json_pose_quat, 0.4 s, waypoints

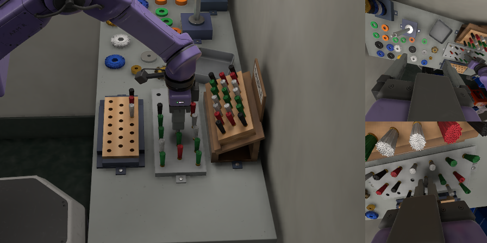R 524 -172 54, 0 0 -100, -5 -100 0, 12. L 603 160 339, 0 0 -100, 0 -100 0, 94. Base. Camera 377 -1230 1082, 11 71 -69, 99 -12 3
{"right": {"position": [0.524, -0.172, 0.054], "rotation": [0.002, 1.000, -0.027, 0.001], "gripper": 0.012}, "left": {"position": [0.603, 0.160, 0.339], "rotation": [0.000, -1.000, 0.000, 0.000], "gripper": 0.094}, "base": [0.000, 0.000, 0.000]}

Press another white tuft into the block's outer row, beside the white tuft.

{"right": {"position": [0.520, -0.171, 0.084], "gripper": 0.000}, "left": {"position": [0.603, 0.160, 0.338]}}
